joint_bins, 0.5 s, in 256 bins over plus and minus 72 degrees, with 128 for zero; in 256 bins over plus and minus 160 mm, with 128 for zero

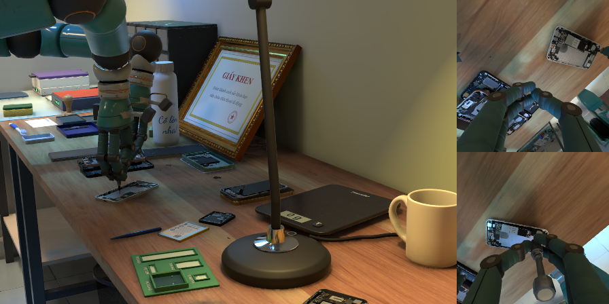R joints 123 54 -101 102 100 -67 -154, 502 -101 57, 0 0 -100, -71 -70 0, 4, tips 0 -10 145, 12 9 146, -12 13 146. L joints 107 35 -73 60 -77 93 -90, 562 49 57, -29 -12 -95, -70 -65 29, 0, tips 0 6 145, 12 -4 146, -12 -3 146. Torso joints 381. Base. Camera 172 -1256 391, 43 87 -25, 90 -45 -2

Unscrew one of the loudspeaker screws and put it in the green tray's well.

130 128 126 128 130 129 193 0 128 129 128 128 127 128 128 128 128 128 128 128 128 128 128 128 0 128 128 128 128 128 128 128 128 128 129 128 128 128
